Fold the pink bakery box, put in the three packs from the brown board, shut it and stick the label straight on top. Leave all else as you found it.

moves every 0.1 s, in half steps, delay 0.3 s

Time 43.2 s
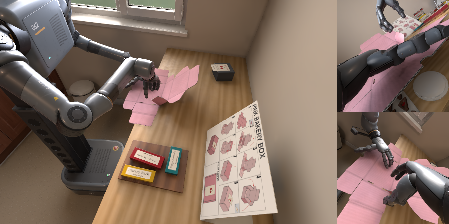C547 R482660433495600492522509597066t517506624i527588625m506589625r484586621e433607338 L473694476544584469432553550087t624496534i529393623m506392624r482393621e359626511

R512500501504488501500t500512499i499493500m500498500
Rt500501500i500499500m500498500
Rt500497500
hold
R504506501t500503500i500497500m500497500r500497500
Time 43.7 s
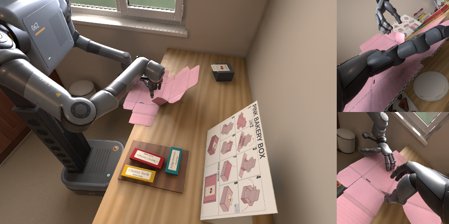C547 R485660433495600496505504600050t517516623i527580625m506584625r484583621e435605340 L473694476544584469432553550087t624496534i529393623m506392624r482393621e359626511

R511518496501500506500i500495500m500495500r500495500
R516532493502498511500t500505500i500495500m500495500r500495500 Lm500510503
R513546495t500504500i500495500m500495500r500495500
R506556499t500504500i500496500m500495500r500496500
R502554500t500502500i500499500m500499500r500497500 Li499505502m500511502
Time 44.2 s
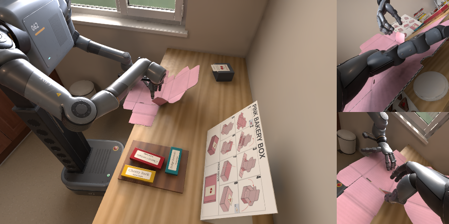C547 R486664432491600497505503600046t517515624i526578625m506579625r485579621e436605342 L473694476544585469432553550087t624496534i529393623m506392624r482393621e359626511

R504544501t500506499i500496499m500498499 Lm500512502
R504526501t499500500i500499500m500499500 Li499506502m500513502
Rt500504500i500497500m500497500 Li499507502
Rt500499500i500501500m500499500
Rt500499500i500501500
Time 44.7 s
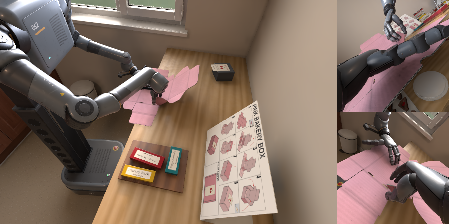C547 R487675432490599497504503600036t517521623i526573624m506575624r485575621e434609346 L473694476544584469432554550087t624496534i529393623m506392624r482393621e359626511

Rt500502500i500498500m500497500r500497500 Li500504502
Rt500504500i500496500m500495500r500495500 Li500501500m500512501
Rt500504500r500495500 Li500499500
Rt500504500i500496500m500495500r500495500 Li500502501
Rt500503500i500496500m500495500r500495500 Li499505502m500511502
Rt500503500i500496500m500495500r500495500 Lm500510503
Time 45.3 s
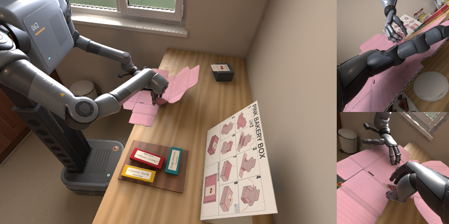C547 R487675432490600497504503600029t517524623i526570624m506569624r485570621e434609346 L473694476544585469432553550088t624496534i529392623m506392624r482393621e359626511

Rt500504500i500496500m500495500r500495500 Li499507503m500509503
Ri500496500m500495500r500495500 Lm500508503
Rt500504500i500496500m500495500r500495500 Lm500509503
Rt500504500i500496500m500495500r500495500 Li499505502
Rt500504500i500496500m500495500r500495500 Lm500511503
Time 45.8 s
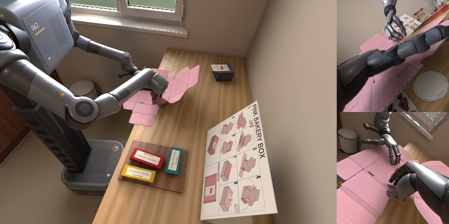C547 R487675432491600497504503600017t517529623i525564624m506561624r486562621e434609346 L473694476544585469432553550088t624496534i529392623m506391624r482393621e359626511

Rt500504500i500496500m500495500r500495500 Lm500512502
Rt500504500i500496500m500495500r500495500 Li499507503m500513502
Rt500504500i500496500m500496500r500495500
Rt499500500i500496500m500499500 Lm500513502
Rt500499500i500495500r500499500 Li499505502
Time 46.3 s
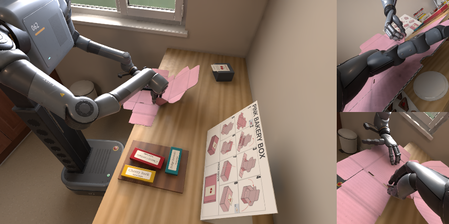C547 R487675432491600497504503600005t517535624i524558624m506554625r487555621e434609346 L473694476544585469432553550088t624496534i529393623m506391624r482393621e359626511

Rt500504499i500499500m500498499r500498499
Rt501510498i500498499m500497499r500497499
Rt501514496i500497498m500495498 Li499507503
Rt501514496i500496498r500496498
Ri500495498m500493497
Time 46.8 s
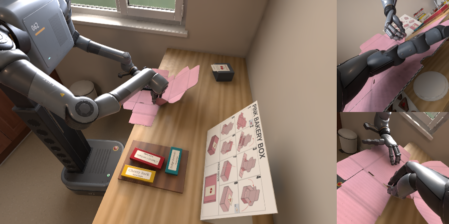C547 R487675432491600497504503600001t517536624i524553624m506553625r487553622e434609346 L473694476544585469432553550087t624496534i529393623m506392624r482393621e359626511

hold
hold
R497508504497506495500 Li499507502m500512502
R490514508494514491500 Li499506502
R483520511493522486500 Li500504501m500511502
R481526514491528484500 Li500501500
